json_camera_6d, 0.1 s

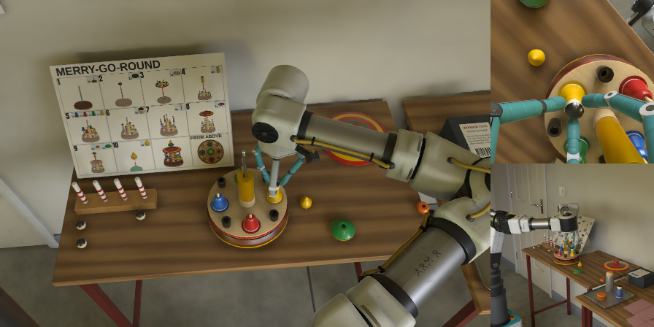R 70 46 1025, 1 59 81, -95 26 -18, 22, tips 0 -15 199, 16 10 200, -15 10 200. Base. Camera 979, -4 -58 -81
{"arm": {"position": [0.070, 0.046, 1.025], "rotation": [0.314, 0.765, -0.563, -0.949, 0.257, -0.181], "gripper": 0.022, "thumb": [0.000, -0.015, 0.199], "index": [0.016, 0.010, 0.200], "middle": [-0.015, 0.010, 0.200]}, "base": [0.000, 0.000, 0.000]}

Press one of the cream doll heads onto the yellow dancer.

{"arm": {"position": [0.070, 0.046, 1.024], "rotation": [0.314, 0.764, -0.563, -0.949, 0.257, -0.181], "gripper": 0.028, "thumb": [0.000, -0.020, 0.198], "index": [0.020, 0.011, 0.199], "middle": [-0.018, 0.012, 0.199]}, "base": [0.000, 0.000, 0.000]}
